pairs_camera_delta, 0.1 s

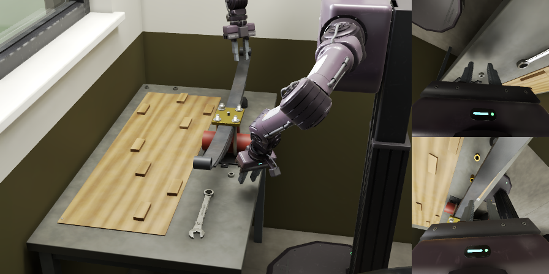R 131 -296 2080, 10 96 26, 92 -19 35, 29. L 129 129 1755, -21 64 74, -91 15 -39, 32. Base. Camera 988, -1 -88 -48

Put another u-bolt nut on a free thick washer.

R: position x=+0 y=+0 z=+0 rotation rx=+0.1 ry=+0.0 rz=+0.0 | L: position x=-5 y=-10 z=+16 rotation rx=+1.9 ry=-15.0 rz=-5.9 | base forward=+0 left=+0 turn_left=+0.0
